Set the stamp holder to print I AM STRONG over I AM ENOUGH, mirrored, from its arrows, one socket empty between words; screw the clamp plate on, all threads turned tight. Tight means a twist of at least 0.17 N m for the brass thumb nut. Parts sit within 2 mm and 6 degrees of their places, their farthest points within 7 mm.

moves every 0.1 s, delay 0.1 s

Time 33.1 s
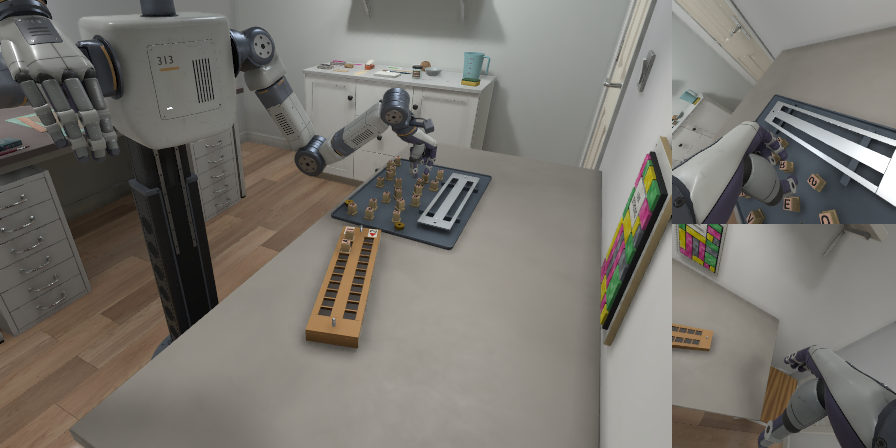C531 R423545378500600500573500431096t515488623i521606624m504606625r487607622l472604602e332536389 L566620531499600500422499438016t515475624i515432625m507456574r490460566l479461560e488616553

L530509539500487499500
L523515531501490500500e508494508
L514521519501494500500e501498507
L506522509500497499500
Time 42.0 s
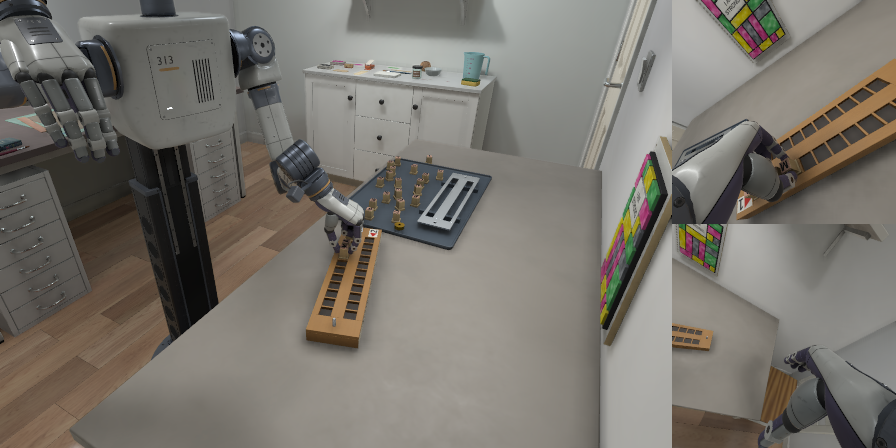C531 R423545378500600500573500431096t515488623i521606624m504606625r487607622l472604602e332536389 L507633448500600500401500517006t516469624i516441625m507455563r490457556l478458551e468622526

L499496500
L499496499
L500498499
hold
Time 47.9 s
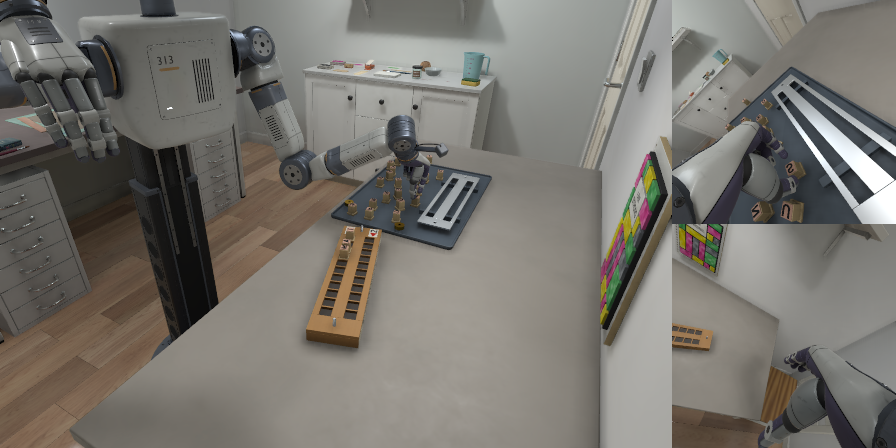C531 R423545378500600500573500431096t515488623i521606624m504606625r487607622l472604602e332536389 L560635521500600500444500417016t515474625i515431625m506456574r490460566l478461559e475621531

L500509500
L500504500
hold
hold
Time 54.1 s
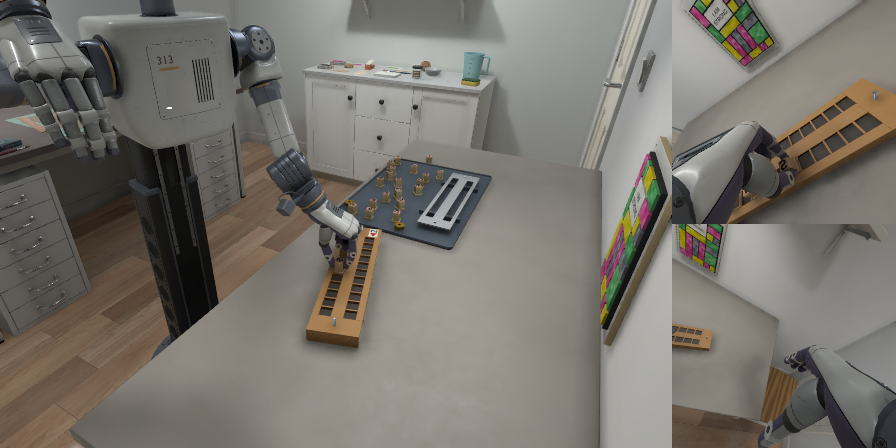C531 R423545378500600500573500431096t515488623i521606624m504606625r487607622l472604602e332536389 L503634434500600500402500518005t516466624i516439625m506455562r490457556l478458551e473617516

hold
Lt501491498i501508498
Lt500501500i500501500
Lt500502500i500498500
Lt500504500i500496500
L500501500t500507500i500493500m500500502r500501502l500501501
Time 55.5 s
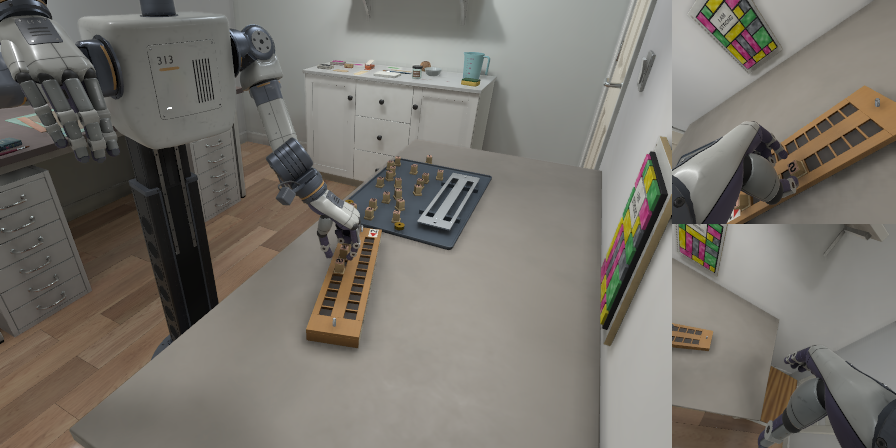C531 R423545378500600500573500431096t515488623i521606624m504606625r487607622l472604602e332536389 L504625437500600500401500517016t515475625i515431625m507457572r490460564l479461558e474616514

L512481540500490500500m500499502r500500502e501506514
L515491551500488500500r500500502e481515519
L517497558501487500500e467518520
L517500560501486500500e467516520
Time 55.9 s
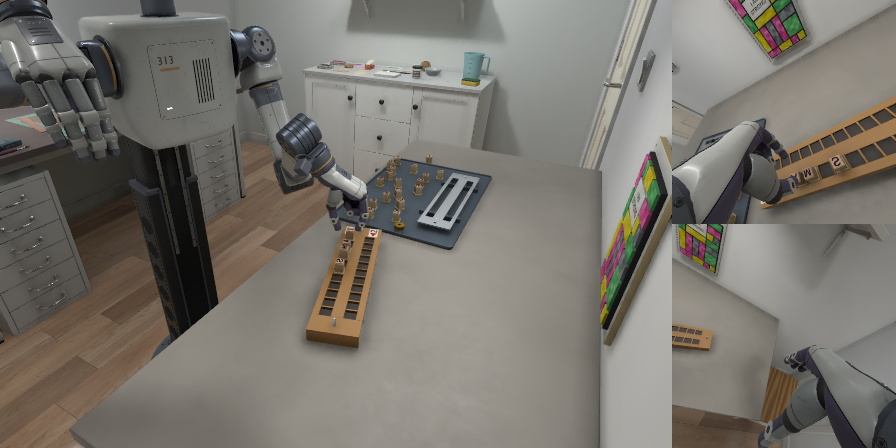C531 R423545378500600500573500431096t515488623i521606624m504606625r487607622l472604602e332536389 L510619457500600499400500500016t515475625i515432625m507456574r490460566l478461559e468620521

L517501561501486499500e474513521
L518501561501486499500e480510521
L519500561501486500500e485507521
L518501561501486500500e489505521
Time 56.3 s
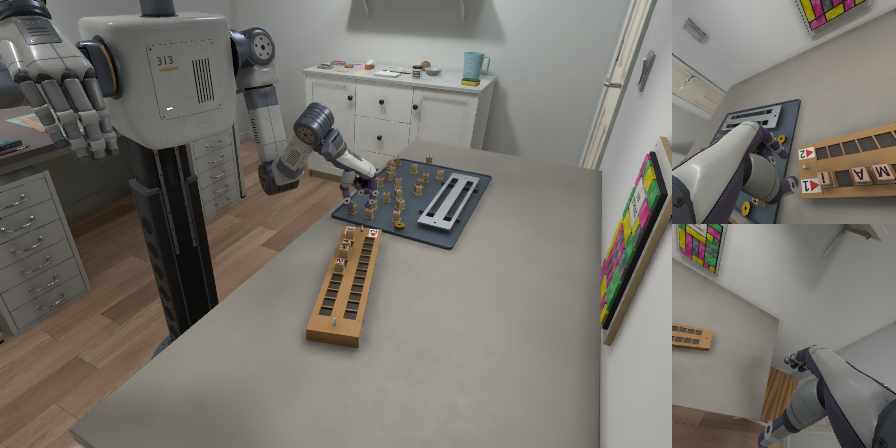C531 R423545378500600500573500431096t515488623i521606624m504606625r487607622l472604602e332536389 L518619482500600499402500480016t515475625i515432625m507456574r490460566l478461559e459625530

L518501561501486500500e493505522
L518500561501486500500e496504522
L518500560501486500500e499503522
L518501561501486499500e501502524
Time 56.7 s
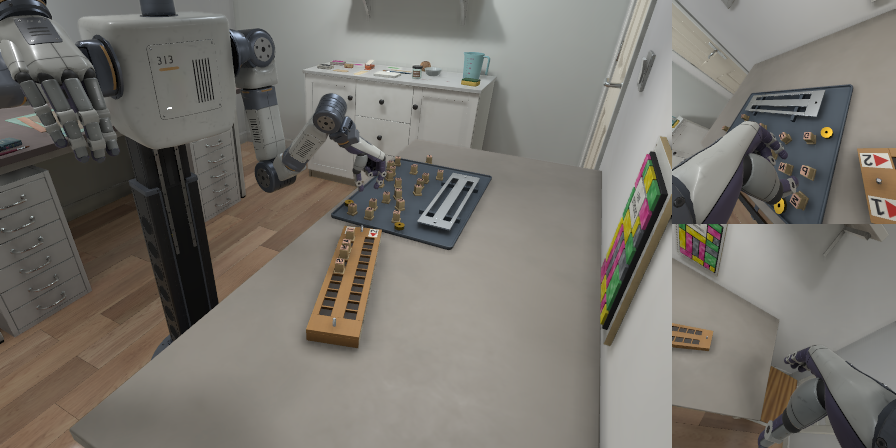C531 R423545378500600500573500431096t515488623i521606624m504606625r487607622l472604602e332536389 L525619508499600500408499460016t515475625i515432625m507456574r490460566l478461559e457626540

L518500561501486499500e503501524
L518500561500486500500e505500522
L517500560500486500500e506499521
L517500560501486500500e507498520
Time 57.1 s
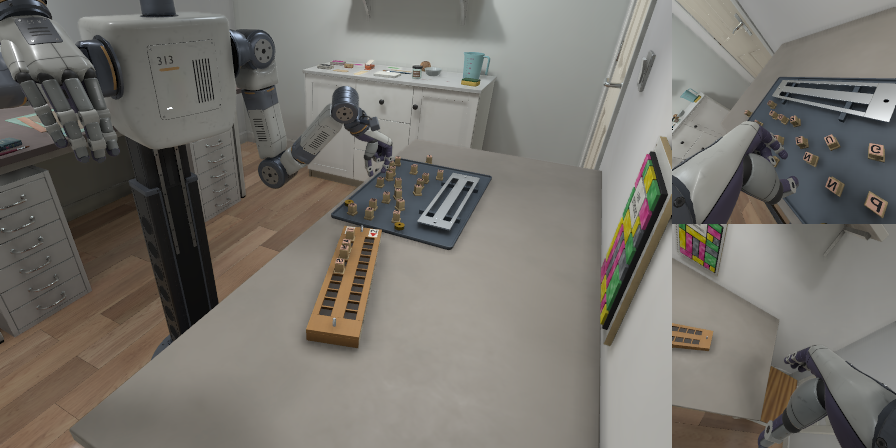C531 R423545378500600500573500431096t515488623i521606624m504606625r487607622l472604602e332536389 L533619534500600499418499443016t515475625i515432625m507456574r490460566l478461559e459627549

L518500560501486500500e508497519
L518500560501486500500e509497518
L518500561501485499500e511496518
L517500560500486499500
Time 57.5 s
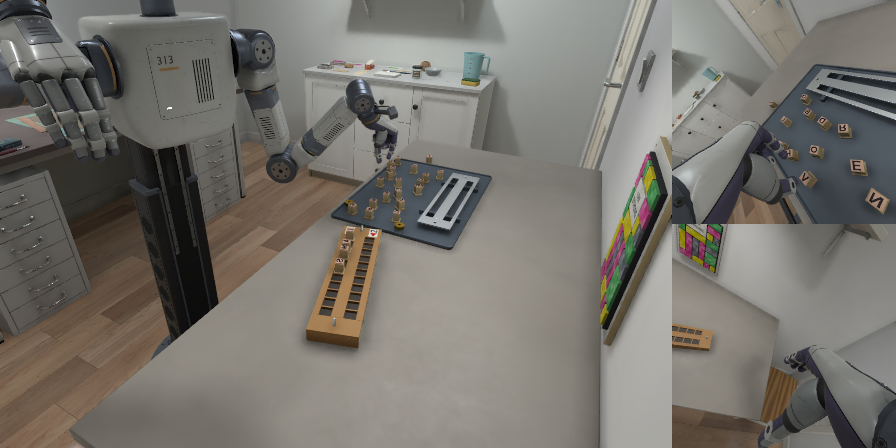C531 R423545378500600500573500431096t515488623i521606624m504606625r487607622l472604602e332536389 L541619560500600500432500427016t515475625i515432625m507456574r490460566l478461559e463625557

L517500560500486500500
L516504554501487500500
L514511547501489500500
L510518534501492500500
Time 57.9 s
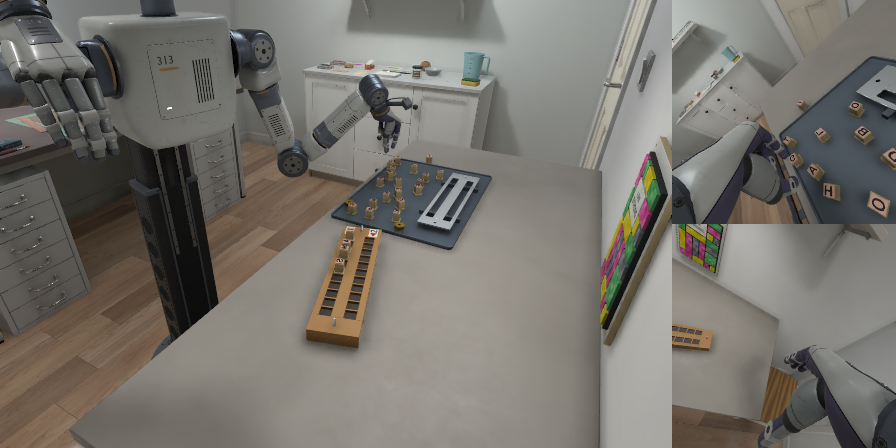C531 R423545378500600500573500431096t515488623i521606624m504606625r487607622l472604602e332536389 L548621584500600499447499415016t515475625i515432625m507456574r490460566l478461559e468623563

L506522519
L502521508501498499500e489503502
L500514502
L500508500
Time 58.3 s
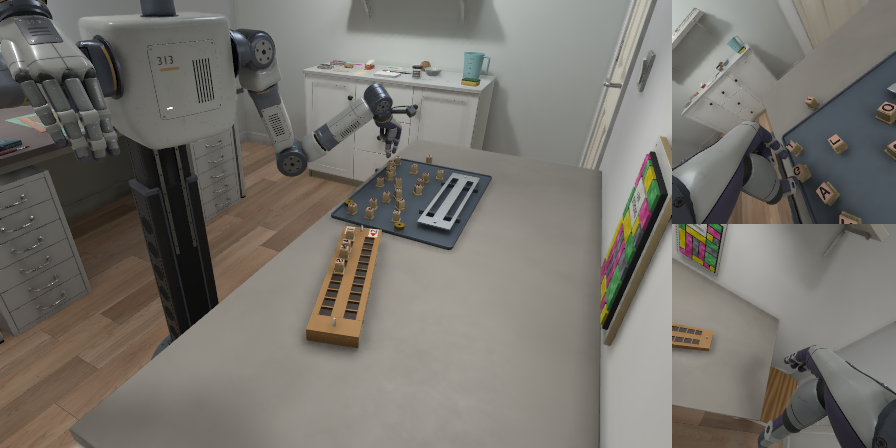C531 R423545378500600500573500431096t515488623i521606624m504606625r487607622l472604602e332536389 L549629589500600500451500413016t515475625i515432625m507456574r490460566l478461559e465624564

hold
hold
hold
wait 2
L500505499500501500500
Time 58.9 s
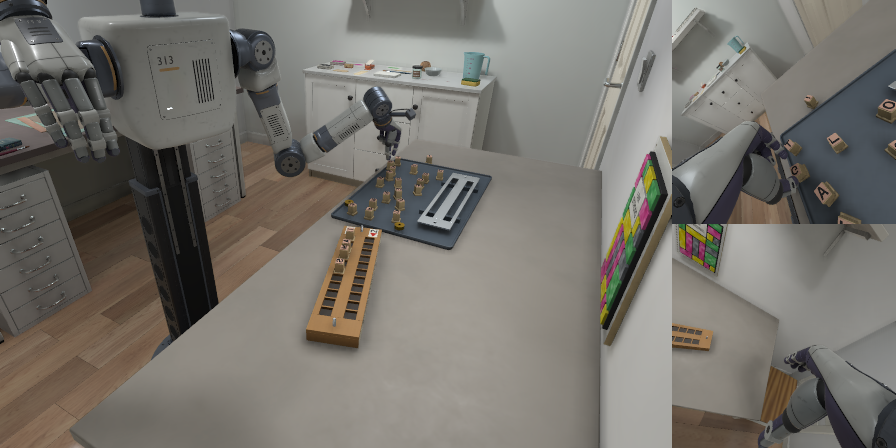C531 R423545378500600500573500431096t515488623i521606624m504606625r487607622l472604602e332536389 L549630589500600500451500413016t515475625i515432625m507456574r490460566l478461559e465624563

L500510498
L500514498500501500500
L500515499
L500513500
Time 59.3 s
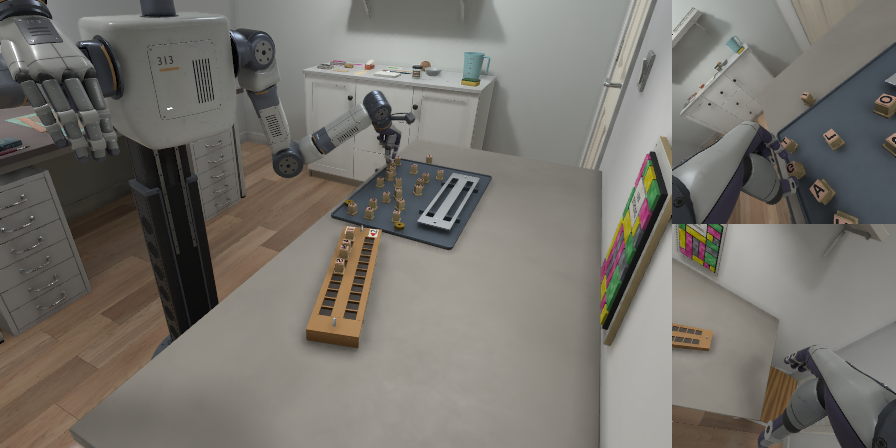C531 R423545378500600500573500431096t515488623i521606624m504606625r487607622l472604602e332536389 L549635589500600500450500414016t515475625i515432625m507456574r490460566l478461559e462625562

L500510500
hold
hold
hold
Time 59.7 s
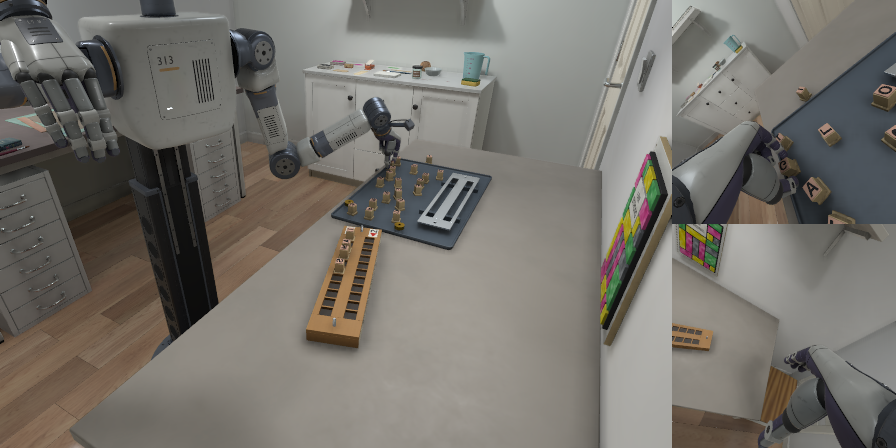C531 R423545378500600500573500431096t515488623i521606624m504606625r487607622l472604602e332536389 L549638589500600500449500414016t515475625i515432625m507456574r490460566l478461559e461625562

Lt500494500i500505500
hold
Lt500494500i500506500
Lt500495500i501506500
Lt500495500i501506500
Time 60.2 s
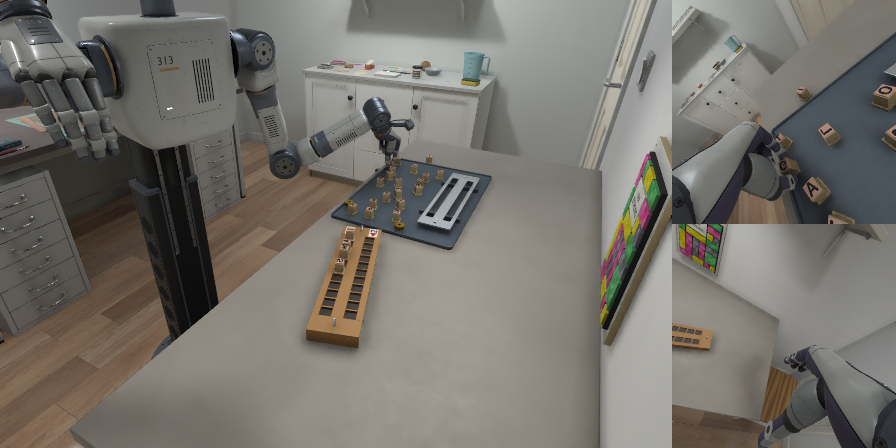C531 R423545378500600500573500431096t515488623i521606624m504606625r487607622l472604602e332536389 L549638589500600500449500414008t515469625i515437626m507456574r490460566l478461559e461625562

Lt500497499i500504499
Lt501490497i502509497m500500498r500500498l501499499
Lt502484494i503515494m500500497r500500497l501500497
L500497500t502482494i503516494m500500497r500500497l501500497
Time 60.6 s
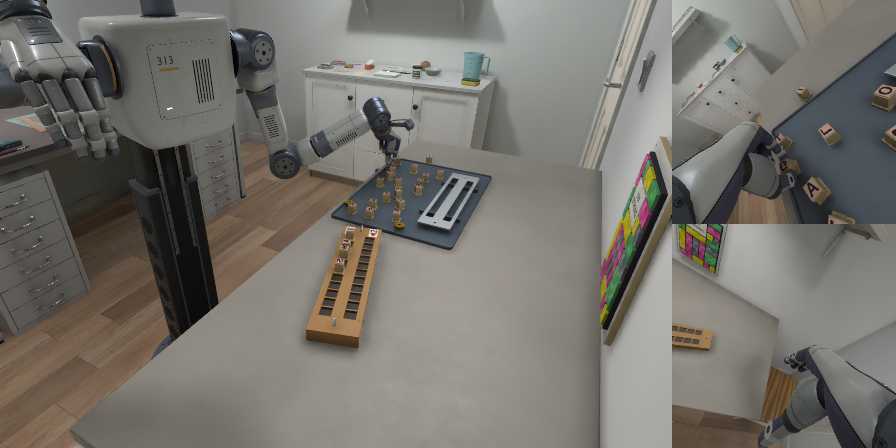C531 R423545378500600500573500431096t515488623i521606624m504606625r487607622l472604602e332536389 L549638589500600500449500414005t515467624i516439626m507456573r490460564l479461558e461625562

L500492500t501482494i502518494m500500497r500500497l501500497
L500485500m500500497r500500497
L500480500m500500497r500500497l500500498
L500483500t502482494m500500497r500500497l500500498
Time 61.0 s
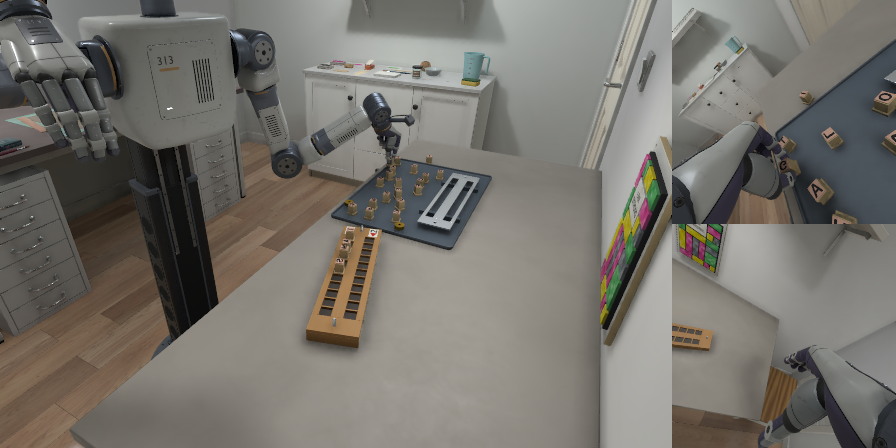C531 R423545378500600500573500431096t515488623i521606624m504606625r487607622l472604602e332536389 L549632589500600500450500414005t515467624i515440626m507456569r490460561l479461555e464624563

L500491500
Lm500500497r500499497l500499498
hold
Lt503482494m500500497
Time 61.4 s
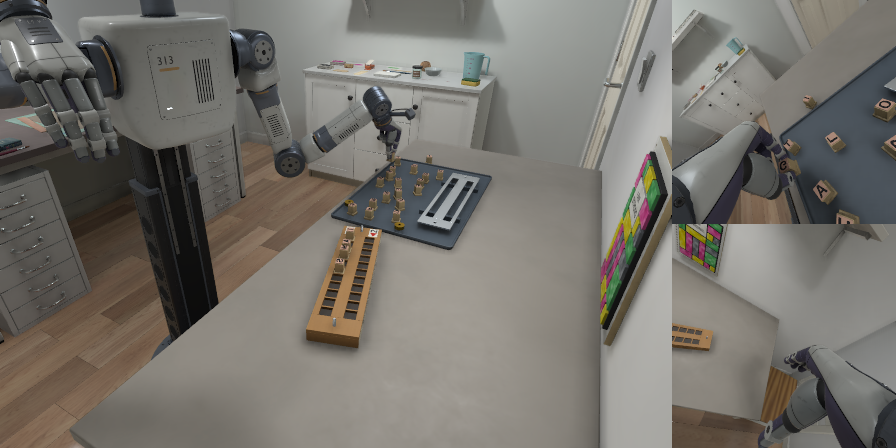C531 R423545378500600500573500431096t515488623i521606624m504606625r487607622l472604602e332536389 L549630589500600500450500414005t515467624i515440626m507456566r490459558l479460552e465624563

Lr500499499l500499499
hold
Lm500499499r499499499l500499499
hold
L500495500
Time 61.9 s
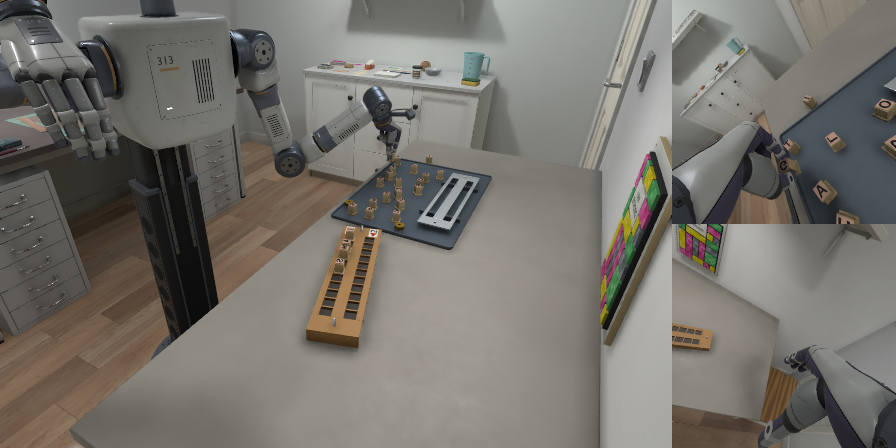C531 R423545378500600500573500431096t515488623i521606624m504606625r487607622l472604602e332536389 L549630589500600500450500414005t515467624i515440626m507455563r490458556l478459551e465624563

L500485499r500499499
L499476492500502500500e511496505
L496473481500504500500
L493478467500506500500
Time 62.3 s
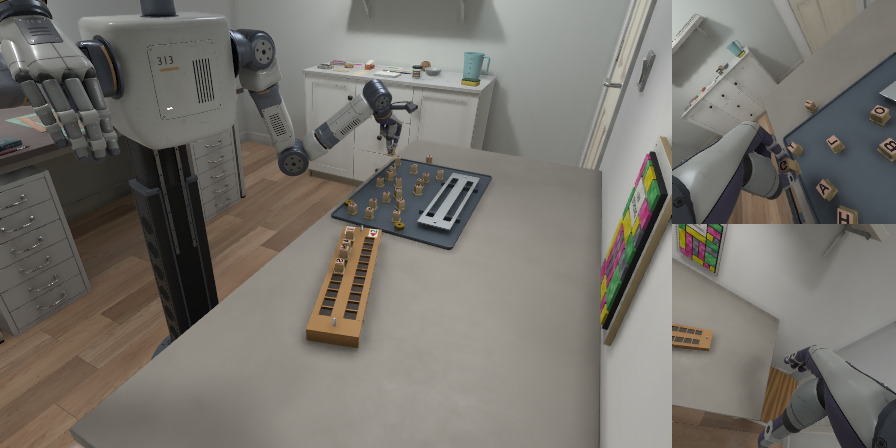C531 R423545378500600500573500431096t515488623i521606624m504606625r487607622l472604602e332536389 L548621585501600500447501415005t515467624i515440626m507455563r490458556l478459551e468623564

L490487453500509501500
L488494443500511501500e494505476
L487498438499512500500
L488500437499512500500
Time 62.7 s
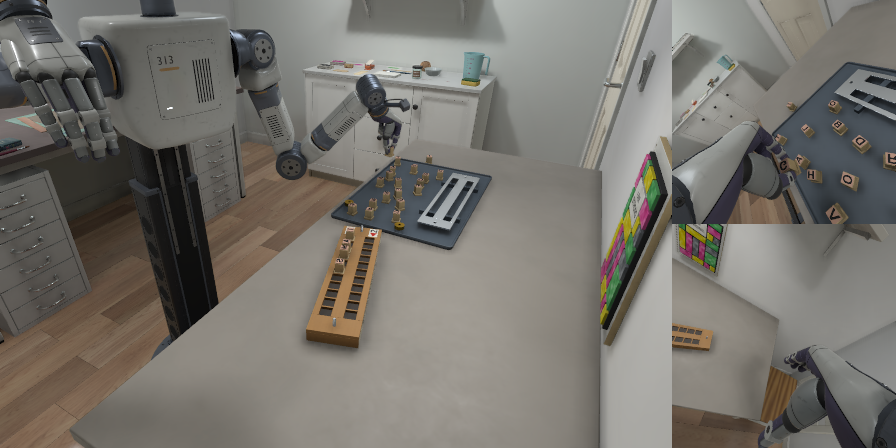C531 R423545378500600500573500431096t515488623i521606624m504606625r487607622l472604602e332536389 L543618562500600500435501424005t515467624i515440626m507455563r490457556l478459551e466625555

L487501439500512501500
L487500439500512500500
L488500438499512500500
L487500437499512501500
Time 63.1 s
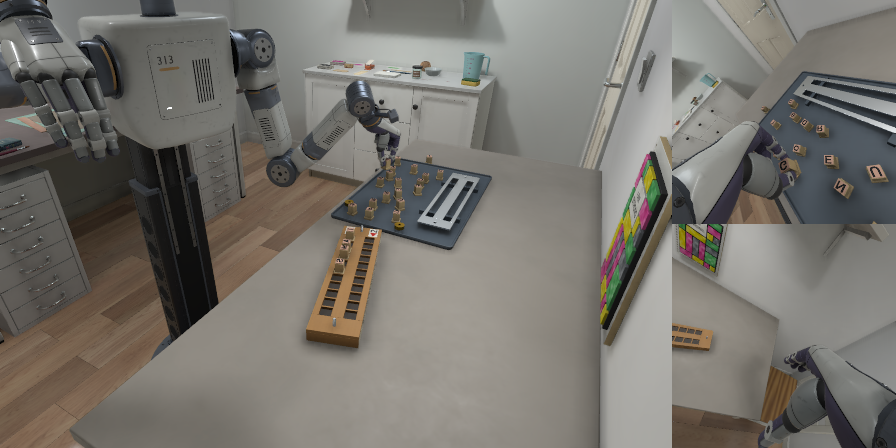C531 R423545378500600500573500431096t515488623i521606624m504606625r487607622l472604602e332536389 L538618536501600501423501437005t515467624i515440626m507455563r490457556l478459551e463626545

L487500438499512501500
L487500438499512500500
L488501439500512500500
L487501438500512500500
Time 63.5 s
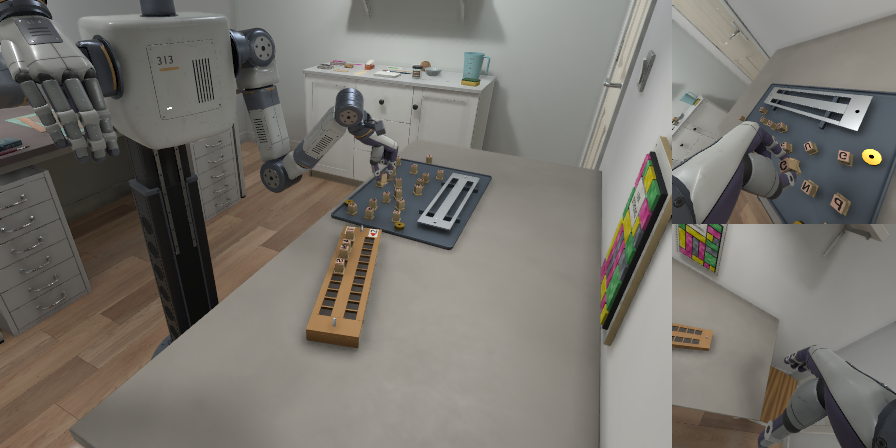C531 R423545378500600500573500431096t515488623i521606624m504606625r487607622l472604602e332536389 L532618509500600501413500451005t515467624i515440626m507455563r490457556l478459551e461625533

L487500438499512500500e503495478
L487500438499512500500e508494481
L488500439500512500500e510493480
L487500438499512500500e511491479
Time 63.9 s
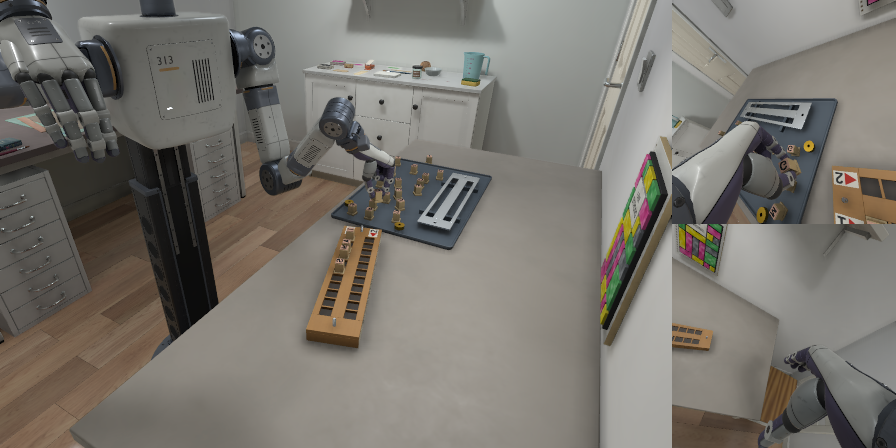C531 R423545378500600500573500431096t515488623i521606624m504606625r487607622l472604602e332536389 L526618482500600501405501468005t515467624i515440626m507455563r490457556l478459551e463623524

L487500438499512501500e515490480
L487500438499512501500e519487480
L488500438499512500500e525484481
L488500438499512500500e531481482
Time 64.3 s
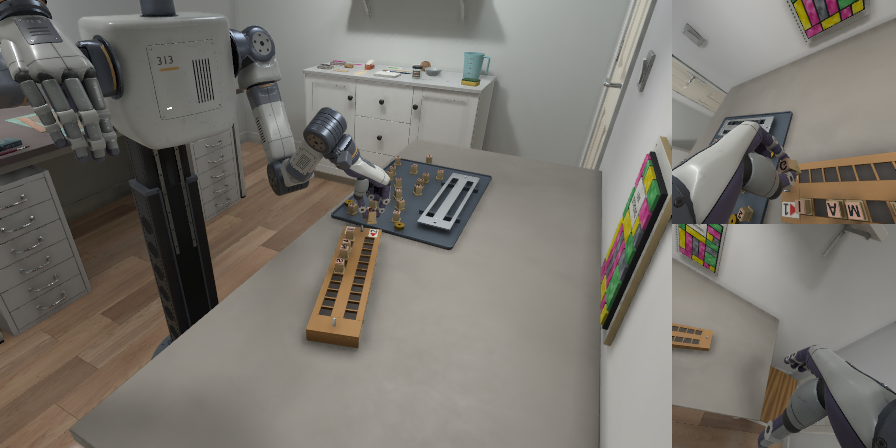C531 R423545378500600500573500431096t515488623i521606624m504606625r487607622l472604602e332536389 L521618455500600501401500485005t515467624i515440626m507455563r490457556l478459551e471617515

L488500439499512500500e530478479
L488500439499512501500e527474475
L487500438499512501500e526469473
L487501439499512501500e525465472
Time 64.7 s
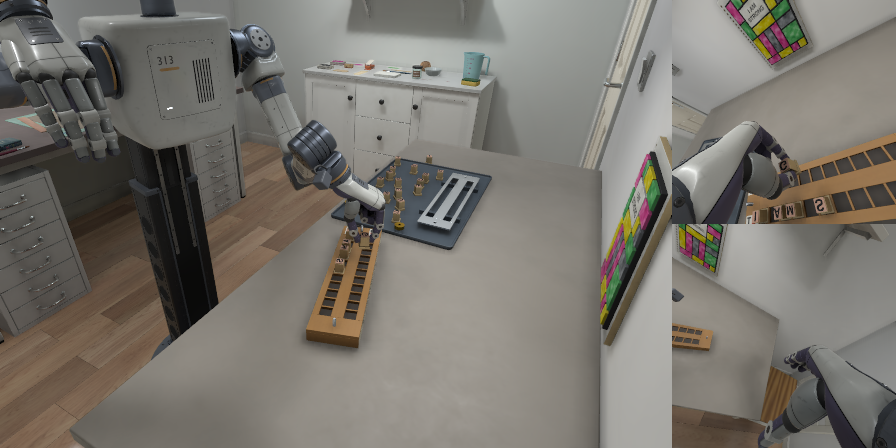C531 R423545378500600500573500431096t515488623i521606624m504606625r487607622l472604602e332536389 L515618429501600501400501502005t515467624i515440626m507455563r490457556l478459551e483606504

L488504442499512501500e519464471
L491509451499510501500e512469475
L493517463499507501500e508477483
L496523478499504501500e506487492
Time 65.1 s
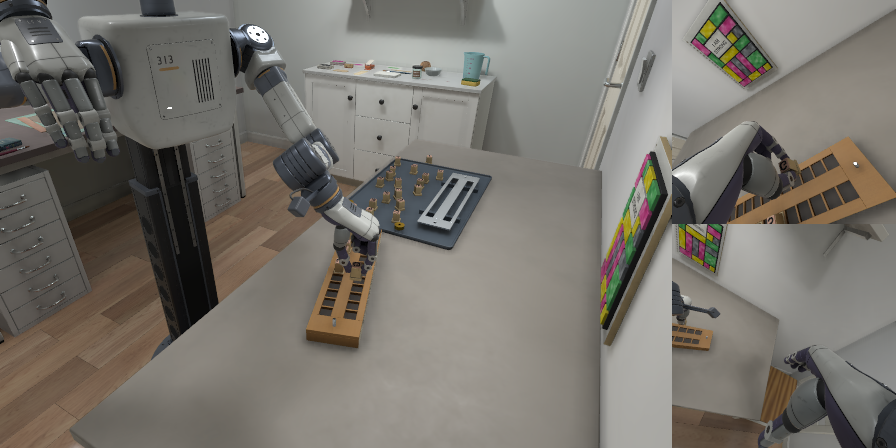C531 R423545378500600500573500431096t515488623i521606624m504606625r487607622l472604602e332536389 L511622408501600501401500516005t515467624i515440626m507455563r490457556l478459551e489593494

L498525490e506494499
L500521497e506497503
L501514500e505499504
L501507501499500500500e503500503
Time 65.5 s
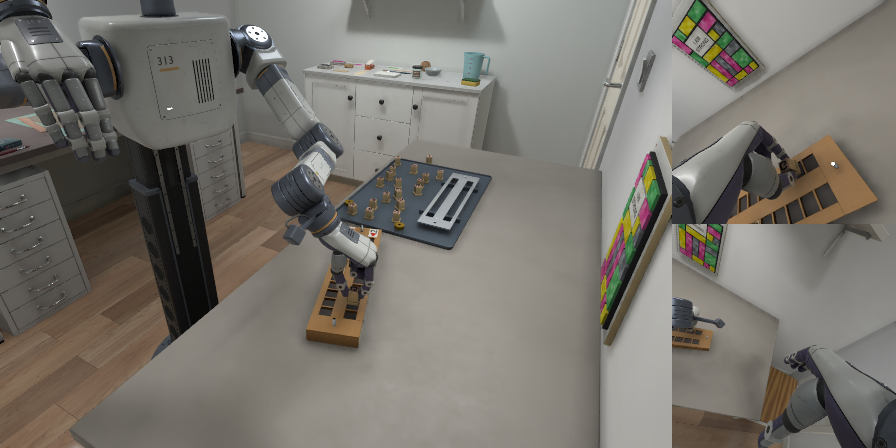C531 R423545378500600500573500431096t515488623i521606624m504606625r487607622l472604602e332536389 L510630406500600500402500518005t515467624i515440626m507455563r490457556l478459551e491591493

hold
hold
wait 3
L500500499500501500500
L499502498500503500500
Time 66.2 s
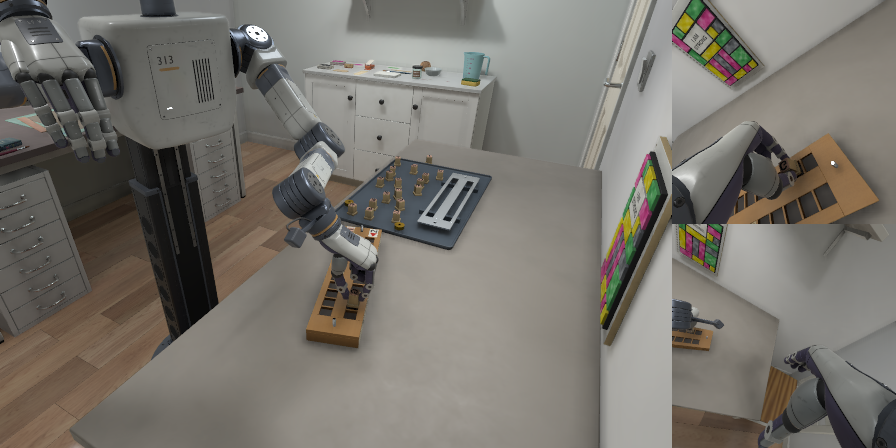C531 R423545378500600500573500431096t515488623i521606624m504606625r487607622l472604602e332536389 L510631406500600500402500518005t515467624i515440626m507455563r490457556l478459551e491591494

L499503499500504500500
L499503500
L500504500
L500505500
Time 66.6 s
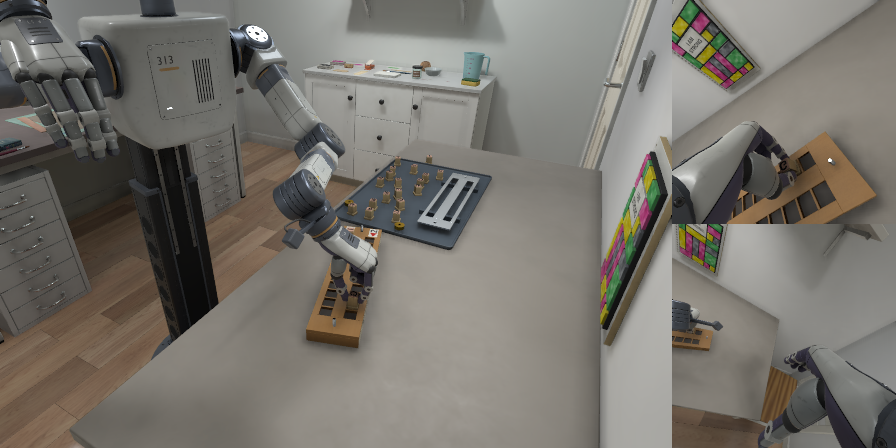C531 R423545378500600500573500431096t515488623i521606624m504606625r487607622l472604602e332536389 L510633405500600500402500522005t516467624i515440626m507455563r490457556l478459551e491591494

L500505500
hold
hold
hold
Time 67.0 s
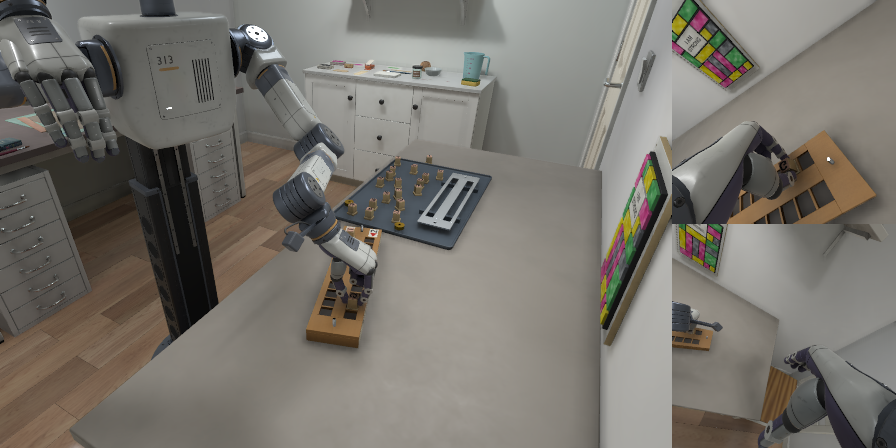C531 R423545378500600500573500431096t515488623i521606624m504606625r487607622l472604602e332536389 L510633405500600500402500522005t516467624i515440626m507455563r490457556l478459551e491592495

Lt501489497i502512496
Lt500497499i500503499
Lt500501500i500498500
Lt500503500i499496500
Lt500506500i499493500m500500501r500500501l500500501
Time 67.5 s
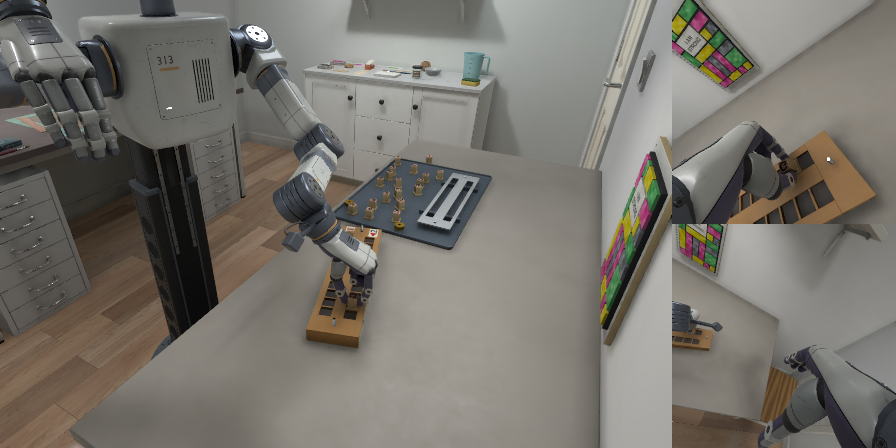C531 R423545378500600500573500431096t515488623i521606624m504606625r487607622l472604602e332536389 L510634405500600500402500522008t515469625i515438626m507455563r490457556l478459551e491592495

Lt500507500i500493500m500502504r500500503l500500503
Lt500504500i500496500m500503505r500503505l500501503
Lm499500505r500502506l501502505
Lm499500506r500501503l501501503
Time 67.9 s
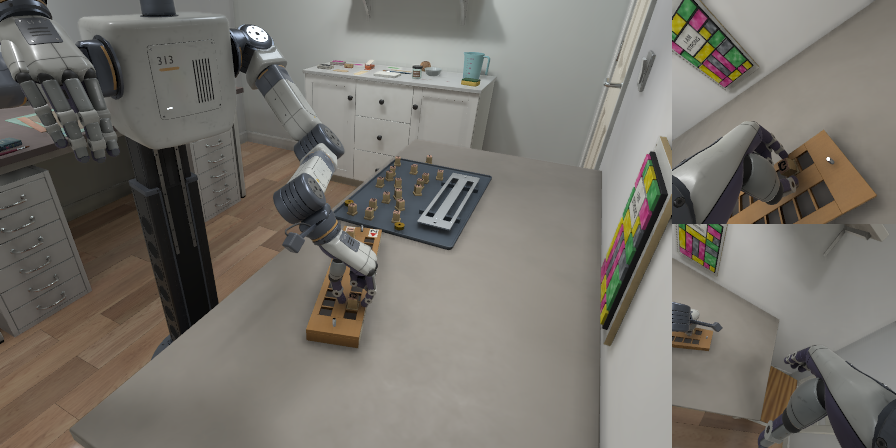C531 R423545378500600500573500431096t515488623i521606624m504606625r487607622l472604602e332536389 L510634405500600500402500522016t515475625i515431626m507457567r490459560l478459554e491592495

Lt500499500m500500503r500500502l500500503
L500497500m500500502r500500502l500500502
L500488500m500500502
L501478502r500500502l501500501
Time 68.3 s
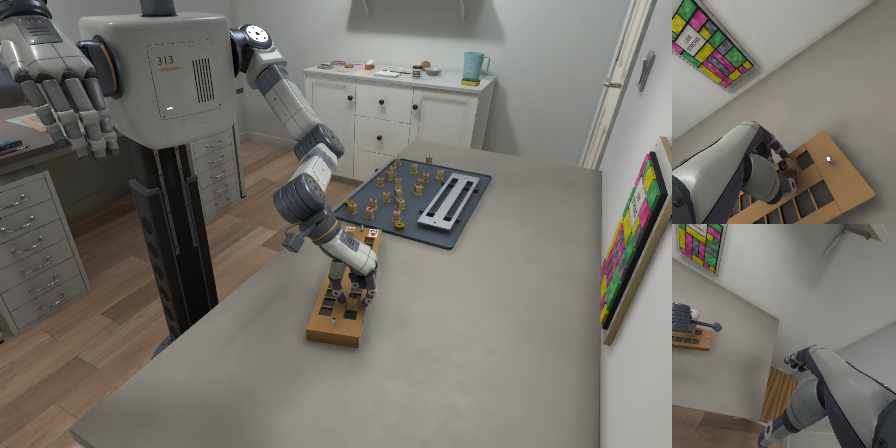C531 R423545378500600500573500431096t515488623i521606624m504606625r487607622l472604602e332536389 L510633405500600500402500522016t515475625i515431626m506457571r490460563l478460558e492591494

L504472509m500500502r500500502l501500501
L508471519500499500500m500499502r500500502
L514478533500497500500l500501501e521502524
L518487546501496500500e524507535
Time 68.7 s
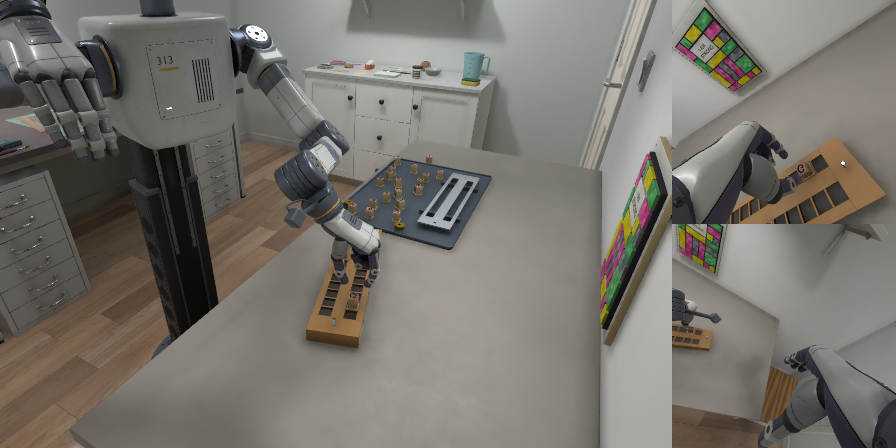C531 R423545378500600500573500431096t515488623i521606624m504606625r487607622l472604602e332536389 L512621411500600499402500521016t515475625i515431626m506457574r490460566l479460559e498591500

L522495553501496500500e523510544
L523499557500496501500e521511549
L523501559500496501500e519510552
L523501559501495500500e516507552
